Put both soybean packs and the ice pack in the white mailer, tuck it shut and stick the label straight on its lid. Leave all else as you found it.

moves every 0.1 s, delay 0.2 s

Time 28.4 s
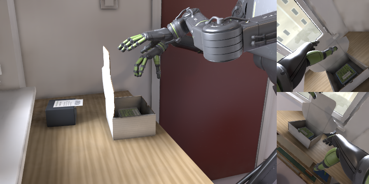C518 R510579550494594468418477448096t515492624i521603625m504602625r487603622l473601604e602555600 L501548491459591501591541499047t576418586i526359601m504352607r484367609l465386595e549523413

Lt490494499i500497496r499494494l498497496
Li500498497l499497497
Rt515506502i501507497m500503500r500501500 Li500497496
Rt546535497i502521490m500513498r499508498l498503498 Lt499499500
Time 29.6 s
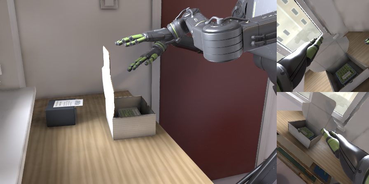C518 R510579550494594468418477448030t559602575i527642598m504652603r483644599l461620589e602555600 L501548491459591501591541499030t555396575i527356596m504347602r482355597l461380589e549523413

R494500484498497503500 L492499500500500502500
R490501475497495505500 L487500501500500503500
R488503469496494506500 L484500501500500503500
R486503466495493506500 L482501500500500503500
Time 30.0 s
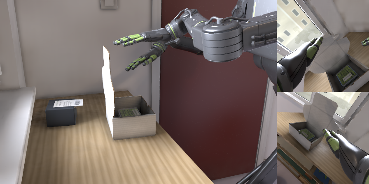C518 R507580543492593465421472445030t555604574i527643597m504653602r483645598l461620589e598558597 L497548491457590500590543498030t555396575i527356597m504347602r482355598l461380589e549523414

R486503466495493507500 L481501499500500504500
R487502466495493507500 L481502496e499497501
R487502467495493506500 L480503495
R486502470496495506500 L482505494
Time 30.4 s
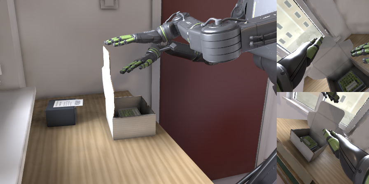C518 R500582528488589457430461440030t555604574i527643597m504653602r483645598l461620589e591564587 L488549491453588500588547498030t555396575i527356597m504347602r482355598l461380589e549523415

R487500475497497504500 L487507496
R488498481499498502500 L496510498
R489497487 L506511500
R493498492 L519512503500500501500l499498497
